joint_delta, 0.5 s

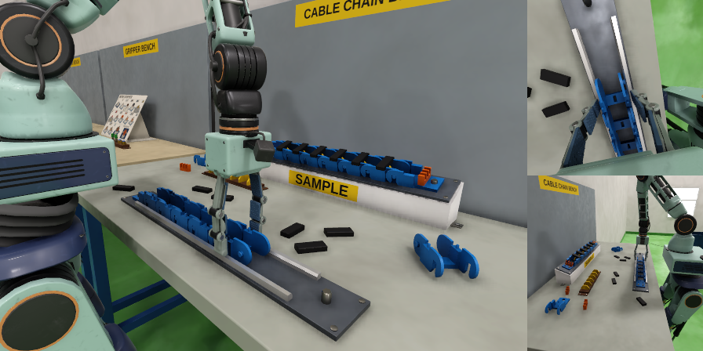R joints 12 38 -44 135 61 30 -17, 237 -261 41, 0 0 -100, -100 0 0, 69. Torso joints 427. Base. Camera -79 -625 282, 69 67 -26, 70 -71 2

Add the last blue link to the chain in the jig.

R452463435471391554537506 B500500500
